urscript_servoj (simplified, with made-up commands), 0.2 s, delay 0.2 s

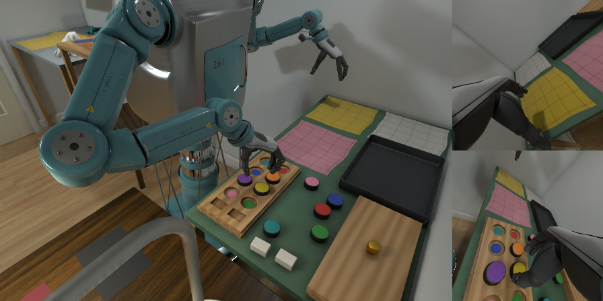R joints 37 60 -63 139 35 -57 27, 337 -145 80, 0 1 -100, 67 74 1, 52, tips 15 13 125, 21 80 125, 4 81 125. L joints -24 40 45 130 58 -78 0, 333 460 144, 0 0 -100, -100 0 0, 96, tips 15 12 123, 21 -106 124, 4 -106 125. Torso joints 291. Base. Camera 554 -647 552, -43 67 -60, 84 54 -1
right: servoj([0.6469, 1.0537, -1.0984, 2.4202, 0.6152, -0.9966, 0.4760])
right: rq_move(116)
right: set_thumb([0.015, 0.013, 0.125])
right: set_index([0.021, 0.080, 0.125])
right: set_middle([0.004, 0.081, 0.125])
left: servoj([-0.4259, 0.6990, 0.7936, 2.2728, 1.0044, -1.3679, -0.0008])
left: rq_move(0)
left: set_thumb([0.015, 0.012, 0.123])
left: set_index([0.021, -0.106, 0.124])
left: set_middle([0.004, -0.106, 0.125])
set_torso([0.291])
set_base([0.000, 0.000, 0.0000])

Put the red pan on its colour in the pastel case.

right: servoj([0.6843, 0.8823, -1.0296, 2.2848, 0.5240, -1.1745, 0.6779])
left: servoj([-0.4263, 0.6985, 0.7944, 2.2732, 1.0051, -1.3681, -0.0010])
